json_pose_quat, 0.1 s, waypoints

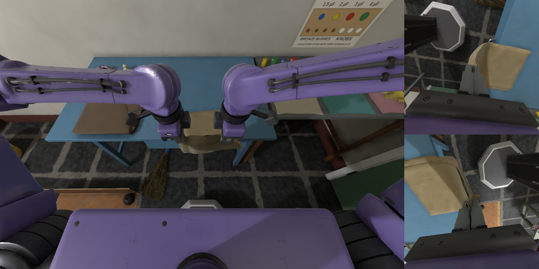R 336 -71 1028, 1 5 -100, -100 0 -1, 8. L 336 69 1028, 0 -9 -100, 100 0 0, 4. Base. Head 0 60. Camera 115 0 1434, 50 0 -87, 0 -100 0
{"right": {"position": [0.336, -0.071, 1.028], "rotation": [0.020, -0.708, 0.706, 0.015], "gripper": 0.008}, "left": {"position": [0.336, 0.069, 1.028], "rotation": [0.033, 0.706, 0.707, -0.030], "gripper": 0.004}, "base": [0.000, 0.000, 0.000], "head": [0.000, 1.047]}

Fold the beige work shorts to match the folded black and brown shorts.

{"right": {"position": [0.383, -0.071, 1.041], "rotation": [0.020, -0.708, 0.706, 0.014], "gripper": 0.004}, "left": {"position": [0.382, 0.070, 1.042], "rotation": [0.034, 0.706, 0.707, -0.029], "gripper": 0.001}, "base": [-0.001, 0.000, 0.000]}
